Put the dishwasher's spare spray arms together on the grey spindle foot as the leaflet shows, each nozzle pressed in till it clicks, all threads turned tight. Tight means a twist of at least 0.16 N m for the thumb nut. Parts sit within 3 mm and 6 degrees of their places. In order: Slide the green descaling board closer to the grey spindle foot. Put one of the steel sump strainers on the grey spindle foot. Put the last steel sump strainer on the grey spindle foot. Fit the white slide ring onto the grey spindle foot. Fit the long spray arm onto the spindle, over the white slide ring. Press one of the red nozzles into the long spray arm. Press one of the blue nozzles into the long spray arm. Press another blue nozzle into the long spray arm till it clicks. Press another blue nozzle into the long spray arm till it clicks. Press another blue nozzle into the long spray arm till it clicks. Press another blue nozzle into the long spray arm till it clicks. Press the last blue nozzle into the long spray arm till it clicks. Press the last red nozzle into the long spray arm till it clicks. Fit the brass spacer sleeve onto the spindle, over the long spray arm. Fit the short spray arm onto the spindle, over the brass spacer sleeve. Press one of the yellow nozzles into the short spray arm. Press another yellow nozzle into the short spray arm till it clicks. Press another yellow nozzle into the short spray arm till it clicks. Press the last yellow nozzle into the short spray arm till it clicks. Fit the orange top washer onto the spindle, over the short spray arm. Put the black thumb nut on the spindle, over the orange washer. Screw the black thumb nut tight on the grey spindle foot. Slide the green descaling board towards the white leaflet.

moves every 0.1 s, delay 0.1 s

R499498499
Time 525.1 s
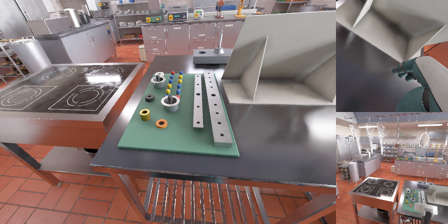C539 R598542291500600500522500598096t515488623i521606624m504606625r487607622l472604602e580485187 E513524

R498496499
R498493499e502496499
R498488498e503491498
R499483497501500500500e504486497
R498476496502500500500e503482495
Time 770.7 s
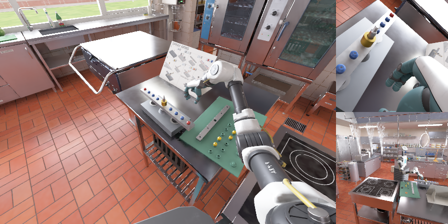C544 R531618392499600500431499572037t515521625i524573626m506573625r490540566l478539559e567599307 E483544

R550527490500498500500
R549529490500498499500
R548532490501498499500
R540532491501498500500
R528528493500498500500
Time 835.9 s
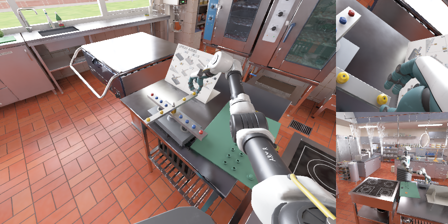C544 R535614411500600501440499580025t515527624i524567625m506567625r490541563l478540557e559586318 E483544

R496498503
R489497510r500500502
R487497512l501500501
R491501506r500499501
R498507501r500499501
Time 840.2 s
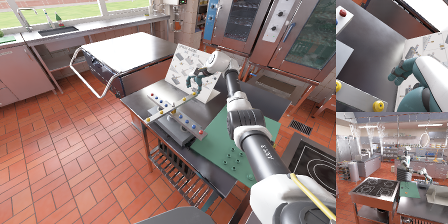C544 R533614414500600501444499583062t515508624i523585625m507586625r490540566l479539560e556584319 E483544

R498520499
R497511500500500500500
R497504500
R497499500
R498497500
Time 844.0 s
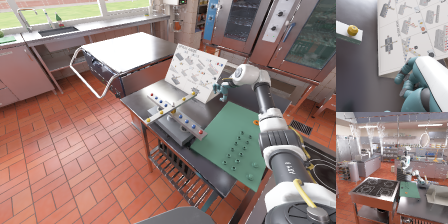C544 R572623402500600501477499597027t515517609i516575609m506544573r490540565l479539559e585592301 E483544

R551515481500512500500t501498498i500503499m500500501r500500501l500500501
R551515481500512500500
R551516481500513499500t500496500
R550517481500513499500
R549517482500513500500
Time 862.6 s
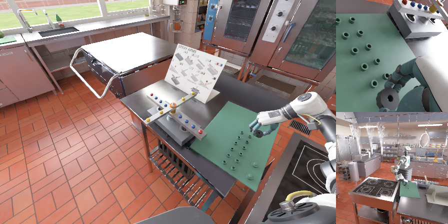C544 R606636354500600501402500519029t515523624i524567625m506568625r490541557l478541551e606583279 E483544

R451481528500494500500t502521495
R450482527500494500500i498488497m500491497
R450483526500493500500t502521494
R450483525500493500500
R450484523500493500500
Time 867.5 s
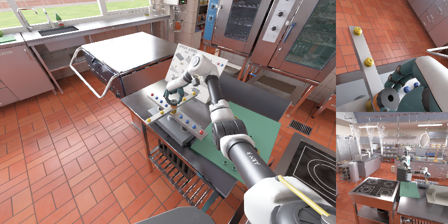C544 R504614385498600498404499528029t514524624i524567626m507568625r490543556l478542551e549599313 E483544

R500498498500548500500
R500498498500542500500t502512498i499492498m499494498
R500498498501525500500t501502500i500498500m500498500
Rt500498500i500502500m500501500
R500498498t500496500i500503500m501503500
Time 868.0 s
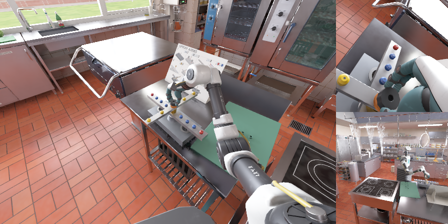C544 R504614385496600501440497580030t514523624i524568626m506570626r490543556l478542551e551607307 E483544

Rt501492500i499510499m500507499r500499501l500499501
Rt501492500i499511499m500509499r500499502
Rt501495500m500507500r500498506l500499504
Ri500502500m500502500r500499504l501499504
Rr500497504l501499506
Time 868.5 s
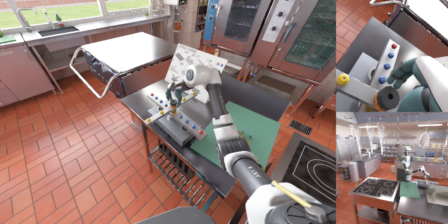C544 R504614385497600500440498580049t514515624i523580625m507579625r490541558l478541552e551607307 E483544

Ri500498500r500498503
Rr500499503l500499504
Rl500500502
R498498500501500500500r500501502
R496496503503500500500
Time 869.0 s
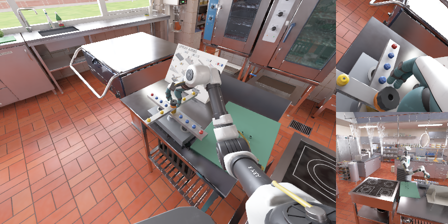C544 R504614385497600500440498580049t515515624i523579625m507579625r490539564l478539559e551607307 E483544

R495496505505500500500
R496496503r500500501
hold
hold
Rt501502500
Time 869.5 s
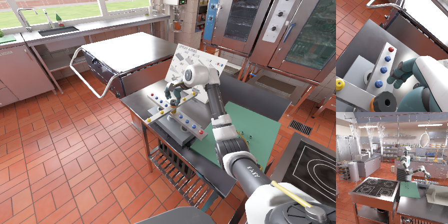C544 R502613387497600505440494579049t515514624i523579625m507579625r490540566l478539559e550607307 E483544

hold
hold
hold
R498499499t500503500
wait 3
R488499498
R478499498t501504500
R474498506
R479498516t503509500
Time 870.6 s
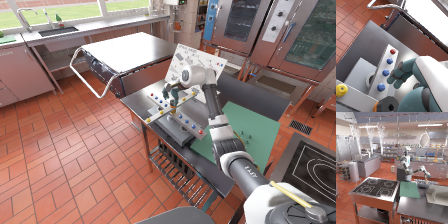C544 R497614387497600505439494579053t515510624i523579625m507579625r490540566l478539559e543607308 E483544

R491498524t501510500
R505499525t498508500
R519499517t496505500
R525498505t496501500
R524498491t498498500
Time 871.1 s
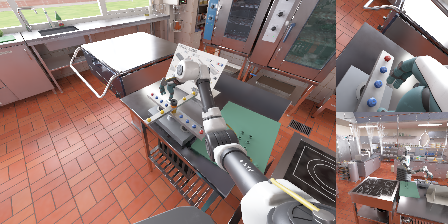C544 R498614397497600505440494579041t517523624i523579625m507579625r490540566l478539559e545601312 E483544

R517499480t498493500
R505499474t500492500
R493499473t502490500
R480498480t504491500
R473498490t507496500
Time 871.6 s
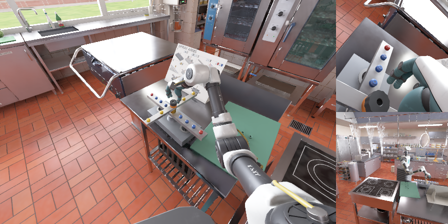C544 R503614389497600505440494579047t509516624i523579625m507579625r490540566l478539559e549606307 E483544

R473499505t507500501
R478499516t506504501
R491498524t503507500
R505499524t500510500
R518499517t496509500
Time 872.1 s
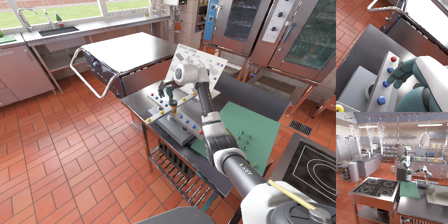C544 R494614394497600504440494579052t523511624i523579625m507579625r490540566l478539559e542603312 E483544

R526499506
R526499493t491499500
R520500481t491493500
R507500472t494489501
R493500471t499488501
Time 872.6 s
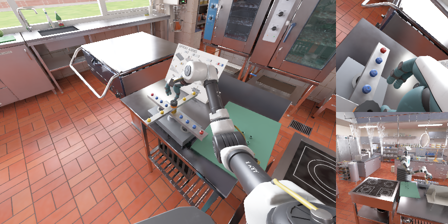C544 R504614393497600505440494580040t512523623i523579625m507579625r490540566l478539559e550605308 E483544

R480499480t502490501
R473498491t505494501
R473498505t507498501
R479499516t507504500
R491499524t505509500
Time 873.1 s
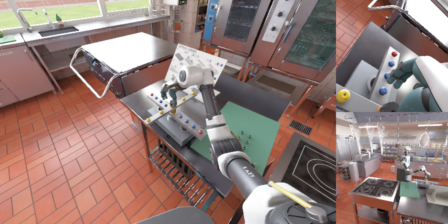C544 R495614389497600505439494579059t514504625i523579625m507579625r490540566l478539559e542606309 E483544

R504499525t501511500
R517499518t496511500
R527499507t493506500
R528500493t491500500
R521500481t491494500
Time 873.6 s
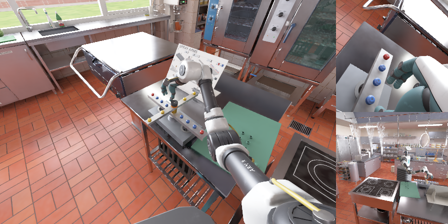C544 R500614397497600505440494580039t521524624i523579625m507579625r490540566l478539559e545602312 E483544

R507500473t494489501
R495499472t498488501
R491498481t502490501
R493498492t505494500
Rt504499500
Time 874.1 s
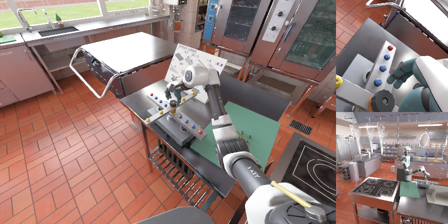C544 R502614387497600505440494579049t510514624i523579625m507579625r490540566l478539559e549607307 E483544

R500499500t503502500
Rt502503500
Rt501504500
R497498498
R487498497t500503500
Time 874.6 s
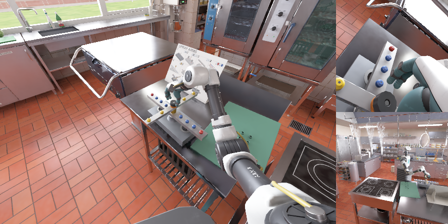C544 R503614387497600505440494579050t515513624i523579625m507579625r490540566l478539559e550607307 E483544

R478499498t501503500
R475499506t502505500
R479499516t503508500
R491498524t500509500
R505499525t498509500
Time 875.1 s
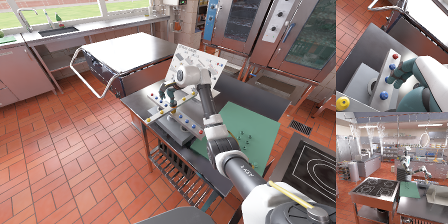C544 R494615391497600505440494579050t518513625i523579625m507579625r490540566l478539559e541605311 E483544

R518499518t496506500
R526499506t494502500
R526499492t495497500
R519499480t496494500
R506499473t498491500
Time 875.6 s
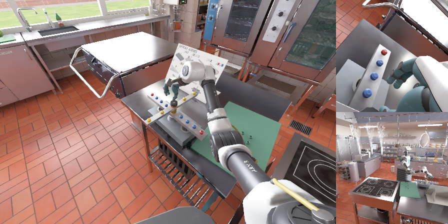C544 R503614395497600505440494580038t513525624i523579625m507579625r490540566l478539559e549604309 E483544

R495498473t501490500
R492491480500499500500t504491501
R496486488500495500500t507495501
R500488495499481499500
R502494498499465498500t502502500
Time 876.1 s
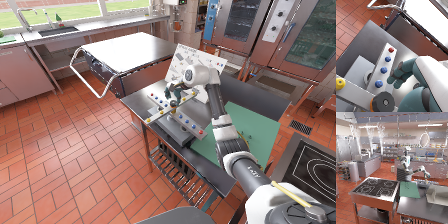C544 R503612387497600506437493578050t513513624i523579625m507579625r490540566l478539559e550607307 E483544

R502497500499454498500t500503500
R501499499499451498500
R500499498499451498500
R499498497500452498500
R499498496500457498500
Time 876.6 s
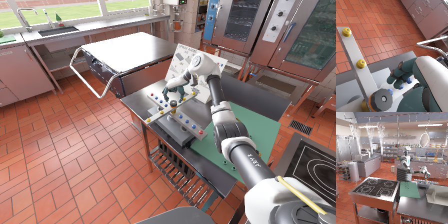C544 R504611386498600501401498514048t515515624i523579625m507579625r490540566l478539559e546593316 E483544

R500499497500462498500
R500504497500472499500
R500510498500485499500
R500512497500494499500
hold
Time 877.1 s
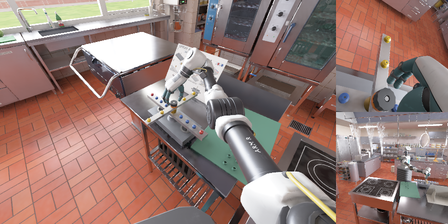C544 R504615385500600500410500457048t515515624i523579625m507579625r490540566l478539559e539575324 E483544

hold
hold
hold
R499499498t500507500i500493500m500493500
Rt500512500i500488500m500488500
Rt500505500i500495500m500495500
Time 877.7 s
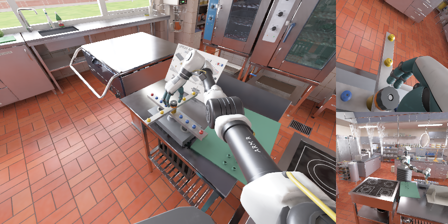C544 R504615385500600500410500457046t515516625i523577625m506577625r490540566l478539559e539575324 E483544

Rt500506499i500498500m500498500r500501499
R500499498t501512497i500496499m500496498r500500498l501500498
Rt502519495i499492498m499492497r500500497
R499498498r500500497l501500497
R499498498500502500500i499491498m500491498r500500497
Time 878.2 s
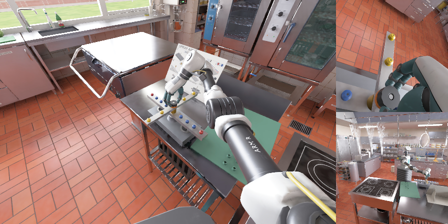C544 R504616385500600500410500457030t515525624i524570625m506570625r490540564l479539558e539575324 E483544

R499498498500512500500r500500497l500500498
R499497498501523500500t502517496m500492498r500500497l500500498
R499497497501529500500r500500497l500500498
R500497498500536500500
R500497498500544500500r500501498l500501498
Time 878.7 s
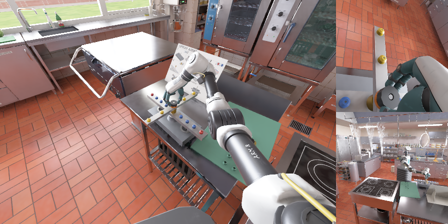C544 R504616385500600501401500488029t514525624i524569625m506570625r490540559l479540554e544590318 E483544

R499497498500549501500
R499497497500550501500
R499497497500550500500r499501498l500501498
R499497498500550500500
R499497498501537500500
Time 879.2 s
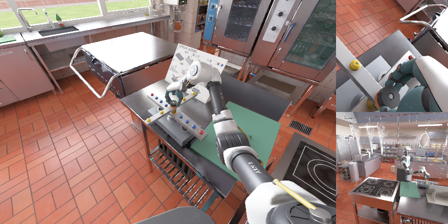C544 R504616385500600500420500560029t514526624i524570625m506570625r490541557l479541552e550604309 E483544

R499497498501518500500r500502499
hold
hold
hold
hold
hold
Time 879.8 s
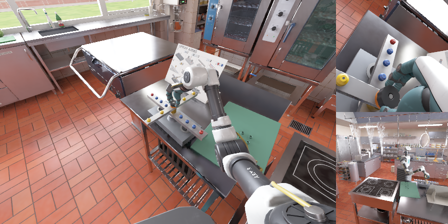C544 R504616385500600501444500583029t515526624i524570625m506570625r490543556l478541551e550608306 E483544

R500496498
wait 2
Rt502511497i499494498m500494498
R499495498500497500500t500502500i500499500m500499500
R499495498500481500500t500498500i500501500m500501500
R499495498500462500500t500496500i500503500m500503500
R500497499500452500500t500496500i500504500m500504500
R500499499500450500500
